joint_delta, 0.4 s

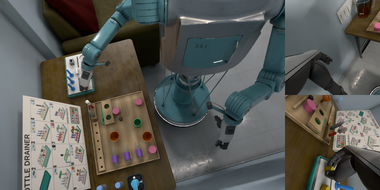R joints -46 16 51 114 35 -47 -20, 128 -605 803, -18 -35 -92, 95 -31 -7, 15, tips 17 31 124, 24 58 125, 7 63 125. L joints 37 8 -48 107 14 -108 51, 420 37 881, -28 0 -96, -96 0 28, 96, tips 15 12 123, 21 -106 124, 4 -106 125. Torso joints 330. Base. Camera 592 -231 1717, -39 -6 -92, 1 100 -7

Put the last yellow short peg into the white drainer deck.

R503500497494498504498486t501518494i498492497m499492497 B500500500
